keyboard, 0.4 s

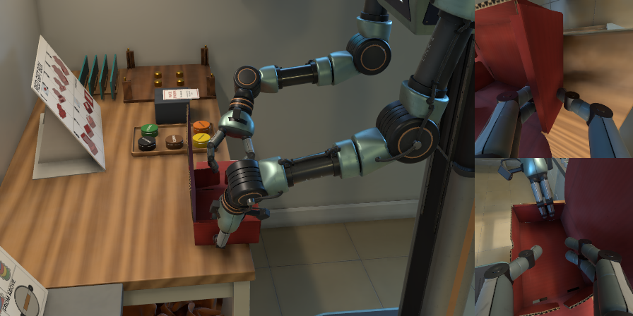R -26 725 1213, -22 63 -74, -97 -18 14, 34, tips 0 -26 146, 12 25 147, -12 25 147. L -43 800 1053, -26 85 45, -5 45 -89, 5, tips 0 11 144, 12 -11 144, -12 -11 145. Base. Camera 834, 0 50 87, 100 0 0

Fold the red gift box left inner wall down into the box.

R> d7 r15 w15 L> x4
